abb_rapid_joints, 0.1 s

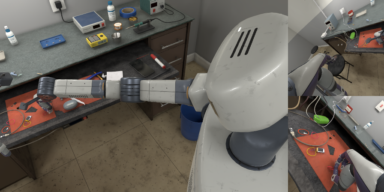R joints 66 15 -46 43 21 -66 46, 794 -255 766, 2 -1 -100, 91 -42 2, 0, tips 18 36 106, 20 47 107, 6 44 64, -10 41 58, -21 41 52. L joints 94 23 -66 86 59 -97 55, 635 74 1048, 0 0 -100, -100 0 0, 96, tips 15 12 123, 21 -106 124, 4 -106 125, -13 -107 122, -28 -104 102. Torso joints 570. Base. Camera 161 234 1503, 22 -66 -72, -96 -27 -5
T_ROB_R: MoveAbsJ [65.7,15.1,-46.3,42.7,21.1,-66.4,45.6], vmax, fine, tool0;
T_ROB_R: g_MoveTo 0.0;
T_ROB_R: Set_thumb [17.6,35.9,105.9];
T_ROB_R: Set_index [20.4,47.0,106.5];
T_ROB_R: Set_middle [6.3,44.3,64.4];
T_ROB_R: Set_ring [-9.7,41.1,58.4];
T_ROB_R: Set_little [-21.3,40.9,52.3];
T_ROB_L: MoveAbsJ [94.3,22.9,-65.9,86.0,59.4,-96.7,54.9], vmax, fine, tool0;
T_ROB_L: g_MoveTo 96.0;
T_ROB_L: Set_thumb [15.1,12.0,123.1];
T_ROB_L: Set_index [21.1,-105.7,124.2];
T_ROB_L: Set_middle [4.0,-106.2,125.3];
T_ROB_L: Set_ring [-12.5,-106.9,121.5];
T_ROB_L: Set_little [-28.1,-104.4,102.2];
Set_torso [569.8];
Set_base [0.0,0.0,0.0];

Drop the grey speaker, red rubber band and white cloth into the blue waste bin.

T_ROB_R: MoveAbsJ [66.4,16.3,-45.7,45.8,21.6,-69.6,45.2], vmax, fine, tool0;
T_ROB_R: Set_thumb [17.8,38.8,104.4];
T_ROB_R: Set_index [20.6,44.4,104.6];
T_ROB_R: Set_middle [6.3,44.3,64.7];
T_ROB_R: Set_ring [-9.8,41.2,58.3];
T_ROB_R: Set_little [-20.8,40.8,52.3];
Set_base [0.1,0.1,0.0];
